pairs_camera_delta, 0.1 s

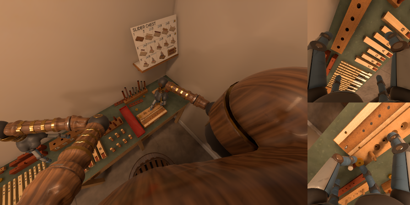R 60 5 1046, -5 59 81, -67 -62 41, 18, tips 0 -20 178, 116 0 177, -2 17 177, -116 0 177. L -704 281 696, 0 56 83, 91 -35 24, 195, tips 0 110 179, 110 0 179, 0 -110 179, -110 0 179. Base. Head -25 56. Camera 1715, 0 -55 -83

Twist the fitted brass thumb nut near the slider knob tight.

R: position x=-6 y=+2 z=-2 rotation rx=-0.1 ry=-0.2 rz=+0.4 grip=-15 thumb thumb_x=+0 thumb_y=+29 thumb_z=-20 index index_x=+1 index_y=+0 index_z=-1 middle middle_x=+3 middle_y=-38 middle_z=-30 ring ring_x=+1 ring_y=+0 ring_z=+0 | L: position x=-1 y=+0 z=+0 rotation rx=+0.0 ry=+0.1 rz=+0.0 | base forward=+0 left=+0 turn_left=+0.0 | head pan=+0.1 tilt=+0.0
